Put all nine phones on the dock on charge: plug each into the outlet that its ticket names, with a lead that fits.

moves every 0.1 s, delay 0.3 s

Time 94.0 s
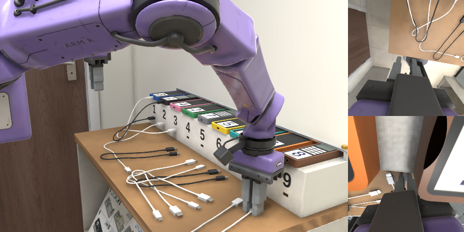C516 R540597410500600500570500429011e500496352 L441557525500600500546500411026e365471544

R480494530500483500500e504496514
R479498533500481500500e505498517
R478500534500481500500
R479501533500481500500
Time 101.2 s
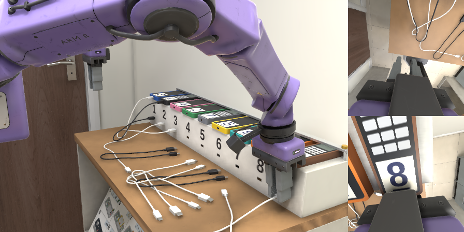C516 R553590412514599507546500411015e499494351 L441557525500600500546500411026e365471544

hold
R498500499500500500514
R498500499500500500512
R499499499
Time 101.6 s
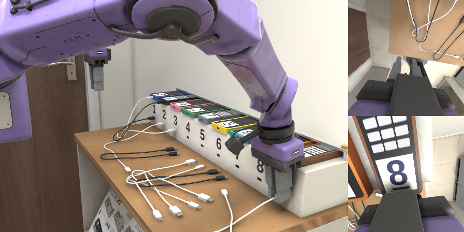C516 R553590412515599508546500411015e499494350 L441557525500600500546500411026e365471544

hold
R499498500 L500500501
R494487501e496497493 L495500508e489512506
R486476505500501500500 L489499516e476541519
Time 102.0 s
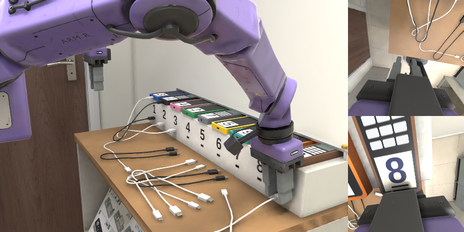C516 R553590411515598508546500411027e499494350 L441557525500600500546500411026e365471544

R476476524500503500500 L482499524500501500500e464579529
R467484545500504500500 L479500530
R462494561500505501500 L481502531
R462500567500505501500e509484552 L486503526
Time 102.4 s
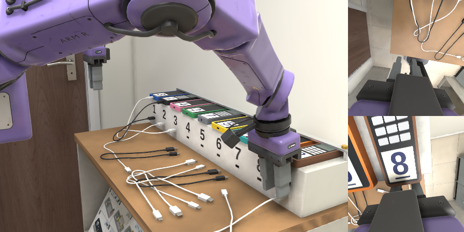C516 R549584413516598508545500411027e497491348 L438557529500600499546500411026e359483549

R462502568500505501500e508488557 L492502515
R461503567500505501500e505491559
R460502567500506501500e501493561 L498499501
R460501568500506500500e497496562
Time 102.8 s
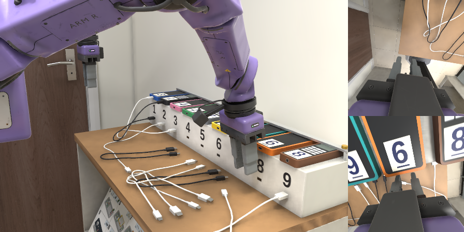C516 R536583435516599506539500408027e500486364 L433558538501600499546499411026e350511553

R460501569500506500500e493499562
R461501569501505500500e490502561
R461502568501505500500e486505562
R461501567501505500500e482508560
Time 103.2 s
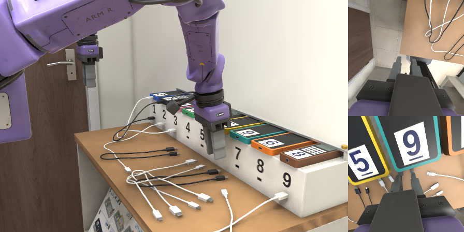C516 R523583458516599505533499406027e499484386 L432557538500600500546500411026e350512553

R462501565501505501500e480512557
R465501561501505501500e478514552
R470501553501504500500e479515545
R477501542500503500500
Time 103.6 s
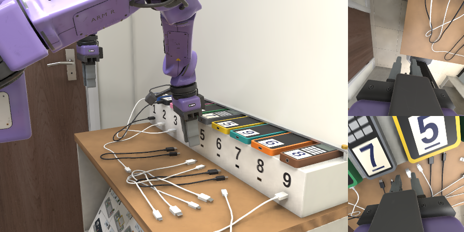C516 R510584480516599504527499404027e494486407 L432557538500600500546500411026e350512553

R486500526
R494499512501501500500
hold
hold
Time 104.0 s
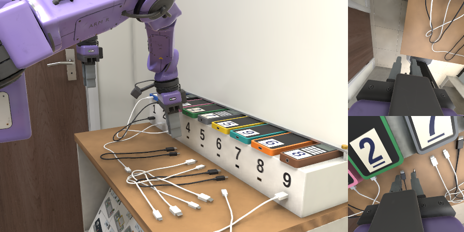C516 R500584496515599503523499403027e487491420 L432558538500600500546500411026e350512553

hold
R500500500
R498505499
R494515498500499500500
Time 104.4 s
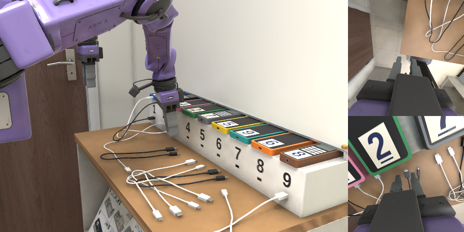C516 R500584497515599504522500403027e487491420 L432557538500600500546500411026e350512553

R492524497
R491527497500498500500
R493525498e501513504
R496522499
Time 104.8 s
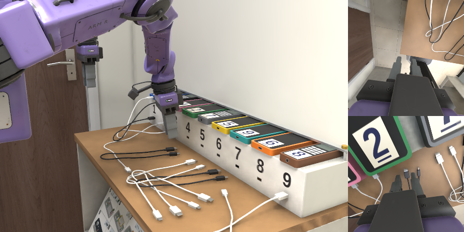C516 R499588496515599504523500403027e486492421 L432557538500600500546500411026e350512553

R498515500
hold
R500503499
hold
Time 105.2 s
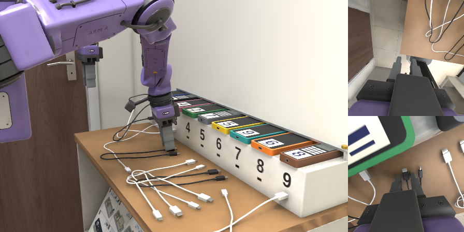C516 R497596496515599504524500403027e486497423 L432557538500600500546500411026e350512553

R500500499500500500473
R500500500
hold
hold
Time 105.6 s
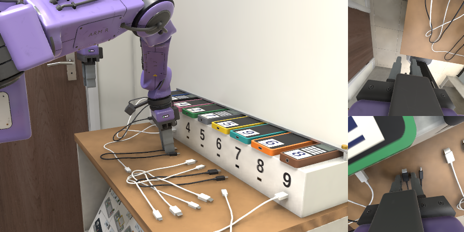C516 R497597496515599504524500403015e486497423 L432557538500600500546500411026e350512553

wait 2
R500485500
R500469499
R503454496e502472486
R505450489e504470480
R515459474e510471469
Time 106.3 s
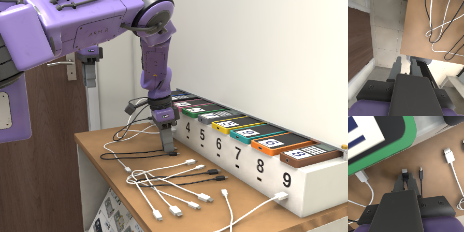C516 R497595496515599504524500403015e486494422 L432558538500600500546500411026e350512553

R524473458e515474459
R531486445e519480451
R534494439e519485448
R534497437e517489446
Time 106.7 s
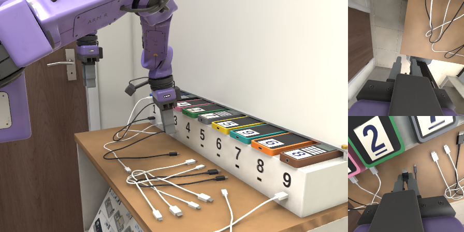C516 R500579491516599504524500403015e489484413 L432558538500600500546500411026e350512553

R534498437e514492445
R535499437e512495444
R535502436499498500500e510500443
R536508435499494500500e508505442
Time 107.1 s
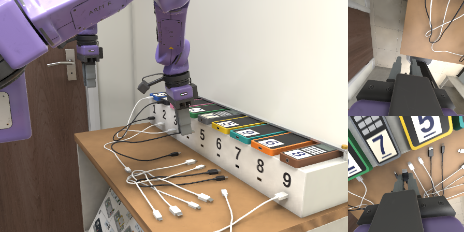C516 R511577471515599505525501403015e495479394 L433557538500600500546500411026e350512553

R537513433500490499500e507513440
R538518433500487499500e505519439
R536522436500486499500e502522442
R531526448499487499500e502524459
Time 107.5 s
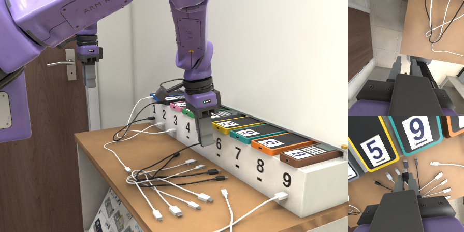C516 R524578450515599505528500404015e499481374 L432558538500600500546500411026e350512553

R527527464500490499500
R522521484
R519513497
R512506504
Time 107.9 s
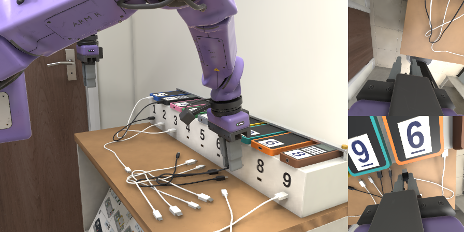C516 R536585430515599508543500410015e500488359 L432557538500600500546500411026e350512553

hold
hold
hold
hold
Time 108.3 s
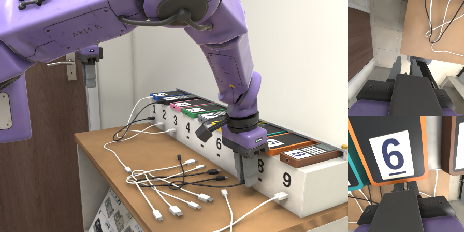C516 R541590428515598508546500411015e501491360 L432558538500600500546500411026e350512553

hold
R502500500
R503500501499500500500
R505500502
R507500504
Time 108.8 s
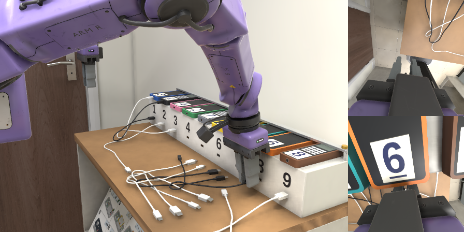C516 R542590428515598508546500411015e501491360 L432557538500600500546500411026e350512553

R509500505
R511500505
R512500505
R512500506
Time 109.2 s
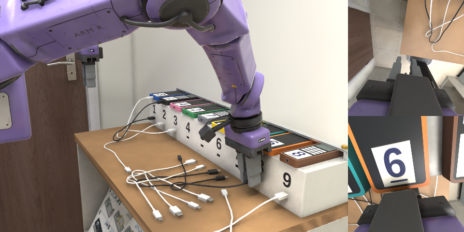C516 R543590429515599507546499411015e502492362 L432557538500600500546500411026e350512553

R510500504
R508500503
R504500501
R499500499
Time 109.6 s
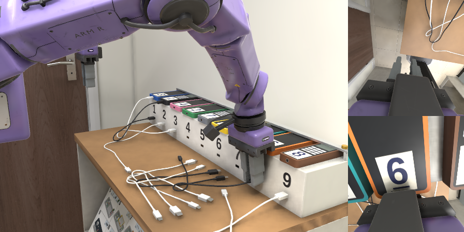C516 R544590430514599507546500411015e502492364 L432557538500600500545500411026e350512553

hold
R498500499
hold
hold
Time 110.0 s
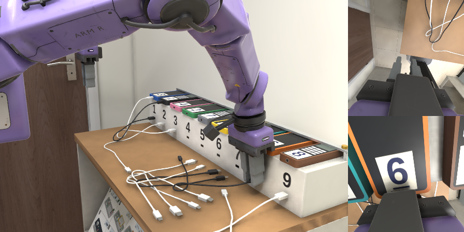C516 R544590430515599507546499411015e502491363 L432557538500600500546500411026e350512553

R499500499 L500500500
hold
hold
hold
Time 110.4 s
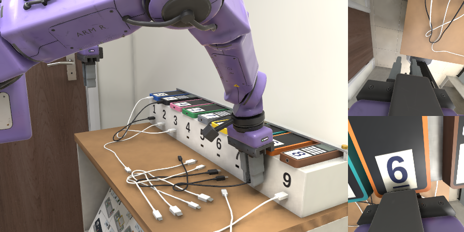C516 R544590430516598508546499411015e502491363 L433557538500600500546500411026e350512553

R499500499500500501515
R499500499500500501512
hold
hold
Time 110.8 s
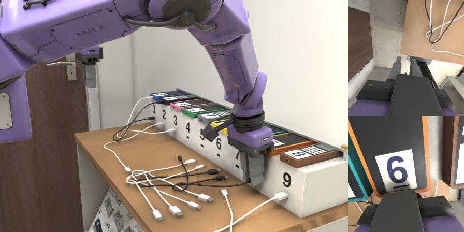C516 R544590430515598508546500411019e502491362 L433558538500600500546500411026e350512553

R496493501500499500500e499499496
R490480501500497500500e495492490
R481474511499490500500e495488495
R472480527497479501500e499491510
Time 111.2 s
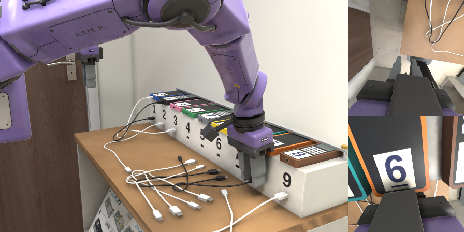C516 R544590429515599508546500411027e502492362 L433558538500600500546500411026e350512553

R465491542496470502497e504497525
R463499551495465503500e507503536
R463502554495463503500e507507541
R463503554495463503500e505508543 L500500500
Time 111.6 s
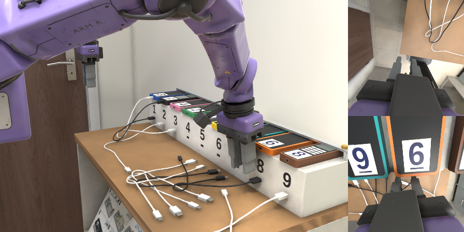C516 R536583436513599508563498422024e501489364 L432557538500600500546500411026e350511553

R462503553496463503500e503510545
R462503553496463503500e501512546
R462502554496463503496e499515548
R463502553496463502500e496515549
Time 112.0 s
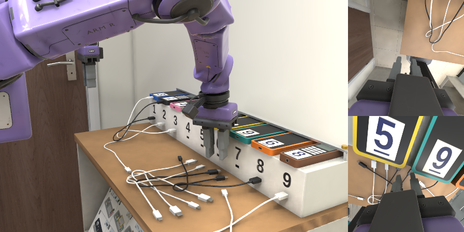C516 R523584454506600506590497456024e503491378 L433558538500600500546500411026e350512553

R466502549496466502500e493514546
R471502541497471502500e492513539
R479501529498480502500e493510529
R488501516499489501500e496507515
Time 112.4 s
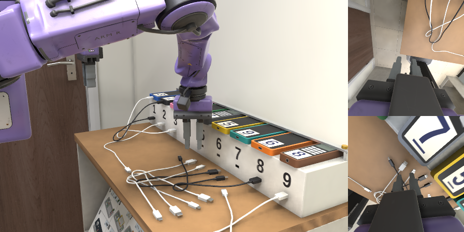C516 R510585472502600502600499498020e501496395 L432557538500600500546500411026e350512553

hold
hold
hold
hold
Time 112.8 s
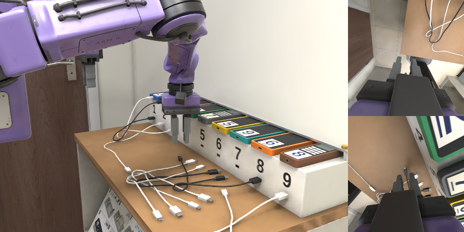C516 R505585480500600499599500516020e500499402 L432558538500600500546500411026e350512553

hold
hold
R501500499
hold
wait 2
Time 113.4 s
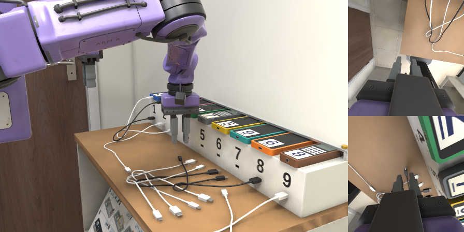C516 R505585480500600500599500516020e500499402 L432557538500600500546500411026e350512553

R500509497500501500500
R499519493500502500500
R499527492500503500500
R499527493501503499500
R499524495
